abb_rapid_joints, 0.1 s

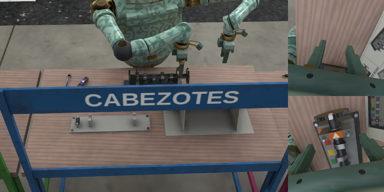R joints 93 2 -83 100 -133 121 -17, 366 64 175, -1 0 -100, 96 -29 -1, 91. L joints 119 67 -109 124 -114 104 -83, 390 293 187, -1 -1 -100, 96 -28 0, 41. Torso joints 333. Base. Camera 1639 -571 1359, -67 24 -70, 32 95 1
T_ROB_R: MoveAbsJ [93.5,1.9,-82.7,99.9,-133.3,120.9,-17.0], vmax, fine, tool0;
T_ROB_R: g_MoveTo 91.3;
T_ROB_L: MoveAbsJ [119.0,66.6,-108.8,124.4,-114.5,104.3,-83.2], vmax, fine, tool0;
T_ROB_L: g_MoveTo 40.8;
Set_torso [332.7];
Set_base [0.0,0.0,0.0];

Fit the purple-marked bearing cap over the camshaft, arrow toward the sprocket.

T_ROB_R: MoveAbsJ [95.5,1.7,-81.7,99.6,-131.7,122.2,-17.5], vmax, fine, tool0;
